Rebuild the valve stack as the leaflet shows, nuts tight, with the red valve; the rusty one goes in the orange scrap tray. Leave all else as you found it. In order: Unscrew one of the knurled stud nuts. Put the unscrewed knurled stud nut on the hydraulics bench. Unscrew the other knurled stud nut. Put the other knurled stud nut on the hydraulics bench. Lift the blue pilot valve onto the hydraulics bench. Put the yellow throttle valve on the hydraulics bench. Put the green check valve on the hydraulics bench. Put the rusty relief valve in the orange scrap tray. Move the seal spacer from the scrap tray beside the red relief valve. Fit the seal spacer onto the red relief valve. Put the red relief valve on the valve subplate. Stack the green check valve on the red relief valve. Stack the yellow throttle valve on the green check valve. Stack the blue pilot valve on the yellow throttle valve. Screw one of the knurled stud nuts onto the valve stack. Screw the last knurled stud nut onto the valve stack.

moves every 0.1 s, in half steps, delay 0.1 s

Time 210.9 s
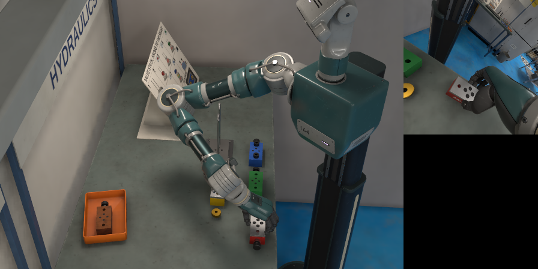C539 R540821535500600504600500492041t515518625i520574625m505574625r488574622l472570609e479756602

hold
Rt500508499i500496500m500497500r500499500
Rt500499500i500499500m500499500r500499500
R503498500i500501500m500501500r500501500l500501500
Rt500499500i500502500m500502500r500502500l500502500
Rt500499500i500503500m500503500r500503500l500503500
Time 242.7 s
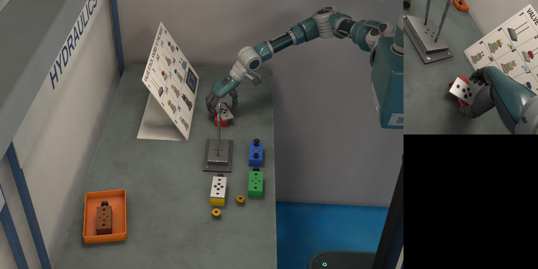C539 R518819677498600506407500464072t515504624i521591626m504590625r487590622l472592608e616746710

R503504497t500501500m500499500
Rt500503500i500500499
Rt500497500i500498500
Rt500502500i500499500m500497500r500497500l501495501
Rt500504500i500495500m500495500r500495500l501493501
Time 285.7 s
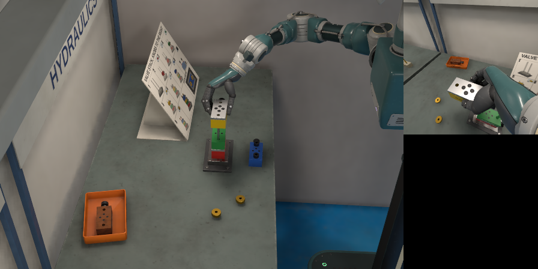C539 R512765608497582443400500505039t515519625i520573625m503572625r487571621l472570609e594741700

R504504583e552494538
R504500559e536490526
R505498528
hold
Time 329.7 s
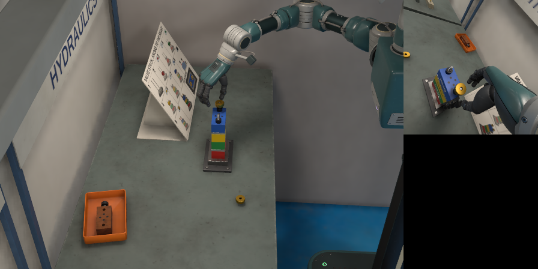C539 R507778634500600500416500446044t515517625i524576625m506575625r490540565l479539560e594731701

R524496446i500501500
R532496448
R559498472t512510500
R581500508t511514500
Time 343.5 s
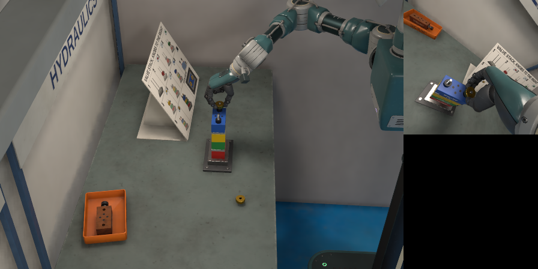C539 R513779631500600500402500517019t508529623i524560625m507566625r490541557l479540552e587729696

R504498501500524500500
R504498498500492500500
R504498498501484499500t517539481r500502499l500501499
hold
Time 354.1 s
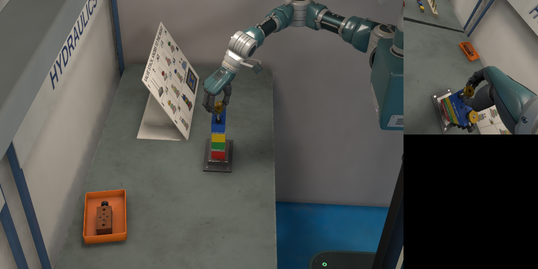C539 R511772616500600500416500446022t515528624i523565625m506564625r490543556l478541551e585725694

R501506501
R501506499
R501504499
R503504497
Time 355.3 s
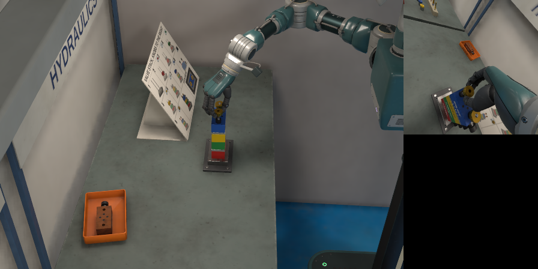C539 R511776616500600500416500446022t515528624i523565625m507564625r490543556l478541551e585727694

R501510499
R503506500
hold
R501500499
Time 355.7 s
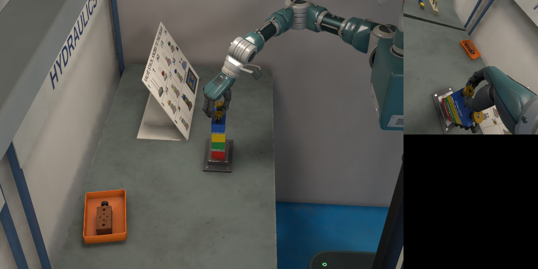C539 R511778616500600500416500446022t515528624i524565625m507564625r490543556l478541551e585727694

hold
hold
R501498499
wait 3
Rt500514497i499492498m499493498
R501496499t500505499i500497499m500498499
Rt500499500i500501500m500501500
Rm500501500
Rt500499500i500502500m500502500
R507498495t500498500i500502500m500502500
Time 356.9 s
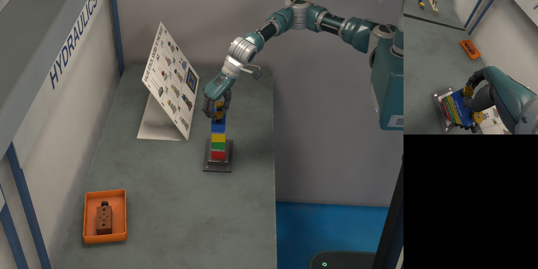C539 R511778616500600500416500446026t515526624i524567625m507566625r490543556l478541551e585727694

R536498481t500494500i500506500m500507500r500499501l500499501
R561498474t500492500i500508500m500510500r500499502l501498503
R542500497m500507499r500498506l501498505
R501500535r500499504l500500504
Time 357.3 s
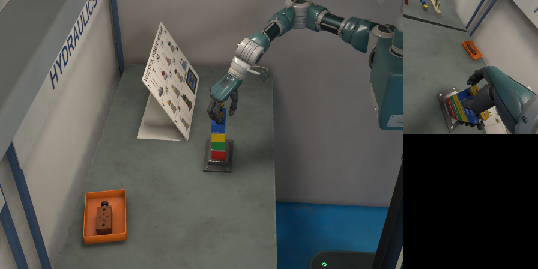C539 R518778613500600500416500446042t515520624i524574625m507579626r490542558l479540553e586727695

R470500561r500497504l500500503
R460502563m498492498r500498503
R445502523m498490498r500499503l500500502
R436502470i497490499m499496500e447496451
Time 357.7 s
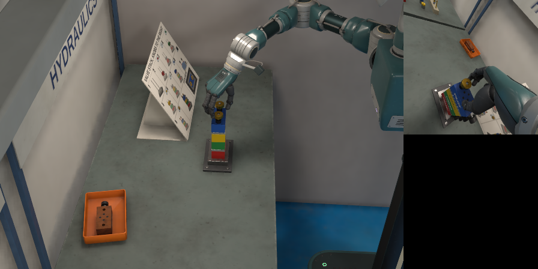C539 R512778623500600500416500446047t515517624i525582626m506578624r490539563l478539557e590728698

R462500434i499497500m500499501r500500502l500500502
R499498435m501501501r500501502
R524496446i500501500l501500501
R532496451
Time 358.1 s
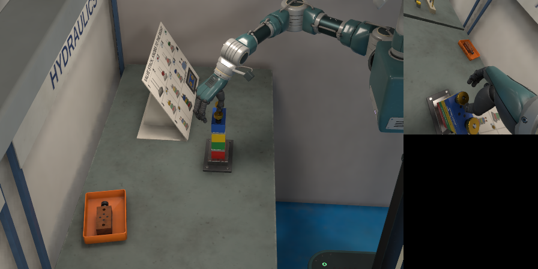C539 R506778614500600501416501446048t507513624i523576625m506576625r490540566l478540559e582727691

R561496474t512508501
R583498506t512513501l500499500
R554500545t504506500
R502500564t499500500
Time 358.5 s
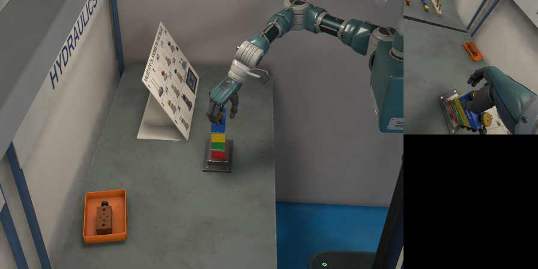C539 R518778611500600500416500446043t517519625i523576625m507576625r490540566l479539559e584727693

R469500566e522494520
R457504564t498498500m497492499
R446504522m498490498
R439504470i498492500m499497500
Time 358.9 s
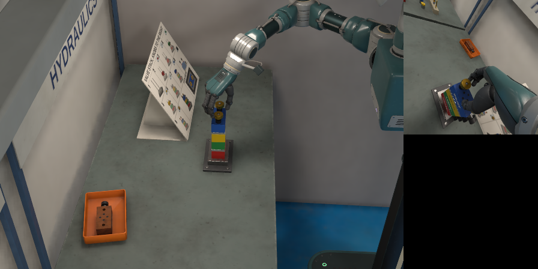C539 R511778623500600500416500446045t515517625i524578625m506576625r490540566l478539559e588727697

R462498437i500498500m500501500
R499498435
R522498445
R534498450
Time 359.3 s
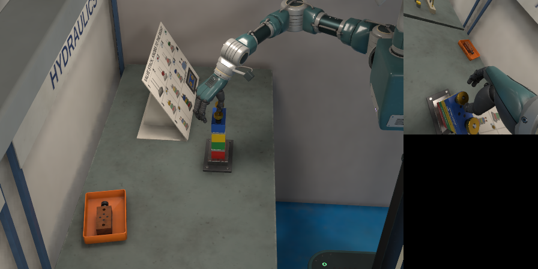C539 R506778614500600501416501446049t507512624i524576625m506576625r490540566l478539559e582727691

R562498475t511509500
R581498508t511513500e544496547
R552500546t503505500e550492552
R502500564t499500500
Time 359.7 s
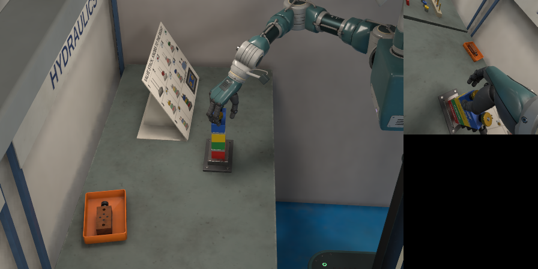C539 R519778613499600500416500446043t517519624i524576625m506577625r490540566l478539559e587727696

R469500566
R457502564m498491499
R445502523t499499500m498489499
R437502471i498491500m500497500
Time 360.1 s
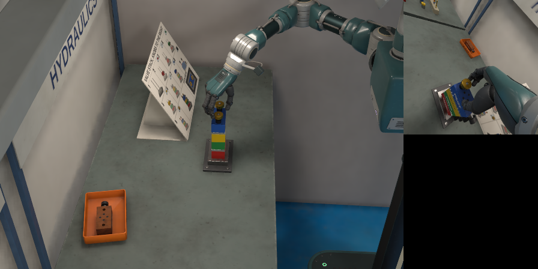C539 R511778624500600500416500446044t515518624i524578625m506576625r490540566l478539559e589727697

R462498434i499497500m500501500
R500500433i499500500
R522498445i500501500
R532498451
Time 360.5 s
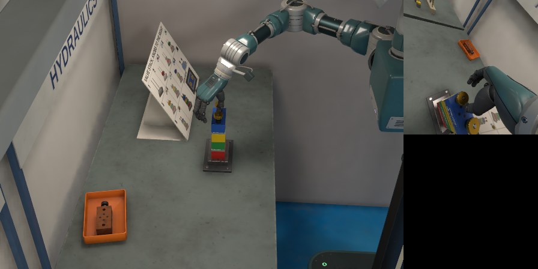C539 R506778614500600501416501446048t506513624i523576625m506576625r490540566l478539559e582727691

R561498474t512508501e514494515
R583500506t513513501e544490547
R554500545t504506500e548498548
R504502562t499501500e536504535
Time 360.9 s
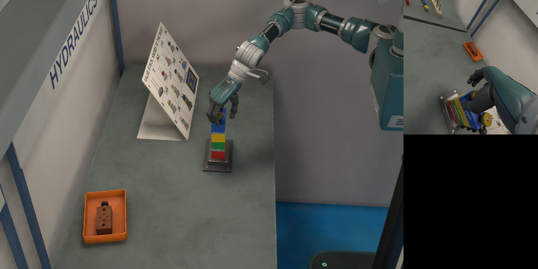C539 R518778611500600500416500446043t518518625i523576625m506576625r490540566l478539559e584726693

R469500566t497498500
R457502564m498492499
R445502523m498490499
R437502471i498491500m500497500
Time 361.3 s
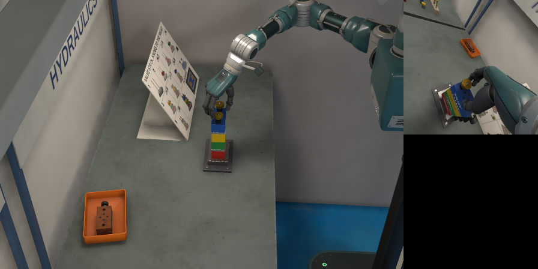C539 R512778623500600500416500446047t515517625i525581626m506577625r490540566l478539559e589727698

R461498436i500497500
R499498435m500501500
R522496445i500501500m500501500
R532496451t506504500e488492487
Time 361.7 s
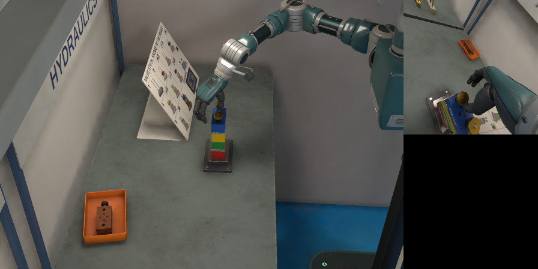C539 R507779613500600500416501446050t506510624i524575626m506576625r490540566l478539559e581727690

R561498474t512508501
R581498508t511513500
R554500545t504506500
R502500564t499500500
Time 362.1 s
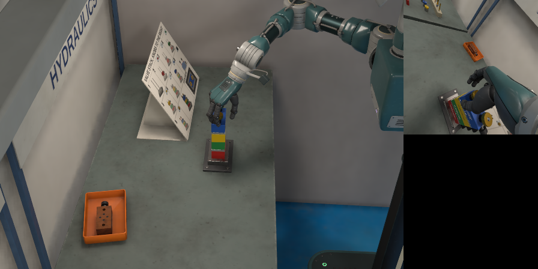C539 R518778611500600500416500446043t517519624i524576626m506576625r490540566l478539559e584726693

R469500566
R463502569t498498500m498492499
R479502551m498490498
R497502524i498490499m499497499
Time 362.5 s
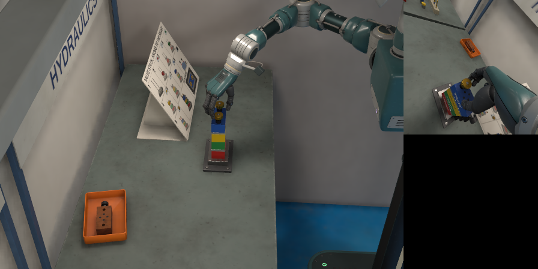C539 R513779625500600500416500446045t516518625i524580626m506576625r490540566l478539559e591727699

Rm500500499
Ri500499500m501501501
hold
Ri500502501
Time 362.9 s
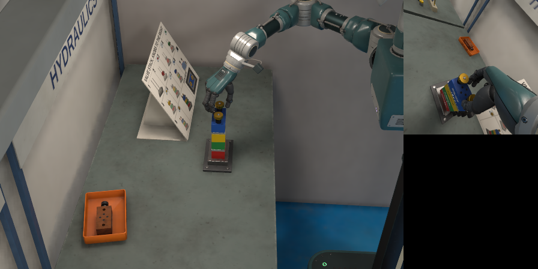C539 R513779625500600500416500446043t515517625i523575625m506576625r490540566l478539559e591727699

Ri500502500
R501498496
hold
hold
Ri501501500
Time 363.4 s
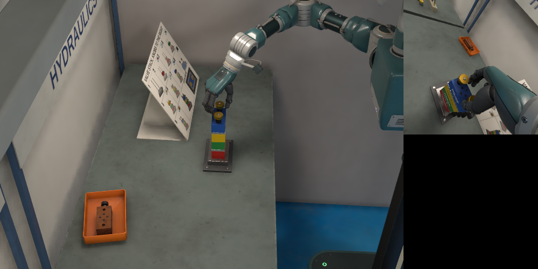C539 R513779625500600500416500446044t515517625i523576625m507576626r490540566l478539559e590727699

hold
R483500483
R451500456e449498452
R448500435e443496444
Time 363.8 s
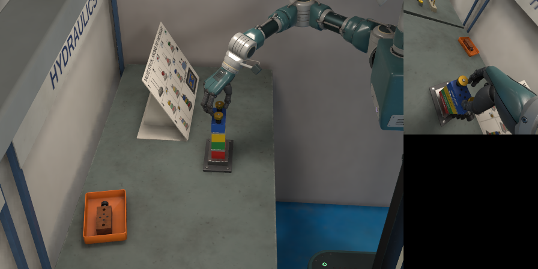C539 R509779622500600500416500446044t515517625i524577625m507576626r490540566l478539559e586727695

R482500436i500499500e464494463
R516500445
R528496447
R547498459t511506500
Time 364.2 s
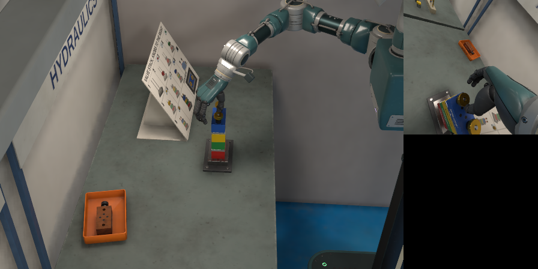C539 R507779613500600500416500446053t503508623i524576625m507576626r490540566l478539559e581726689

R579498487t516512501
R572500527t511514500
R528500556t501503500
R484500566t497498500
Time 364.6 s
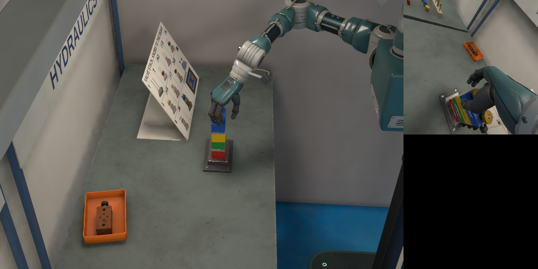C539 R518778614500600500416499446042t519520624i524576625m508579626r490540566l478539559e587727696

R465502570m498497499
R453502544t498498500m497491498e499498499
R437502495i497493500m499494498e459496461
R446498447i498495500m500499500e444494445
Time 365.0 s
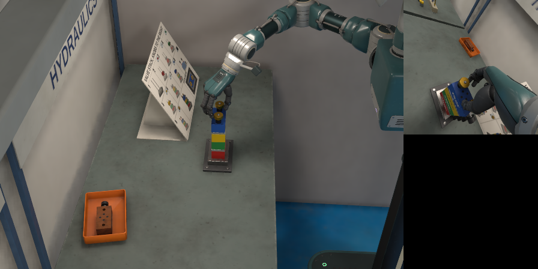C539 R510779623500600500416500446044t515518624i525578625m506576625r490540566l478539559e589727698

R483500432m500501500
R516498439i501500500
R526496446i501501500
R546498460t511505501
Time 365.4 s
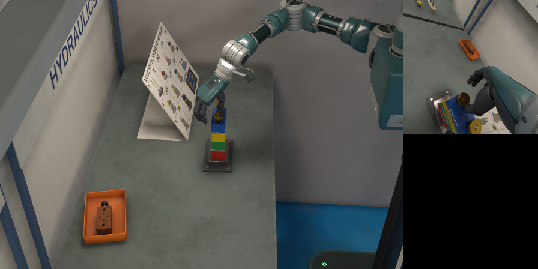C539 R506779613500600501416501446050t504511623i524576626m506576625r490540566l478539559e581726690

R580498488t515511501
R572498527t512513500
R528500556t501503500
R483500568t497499500
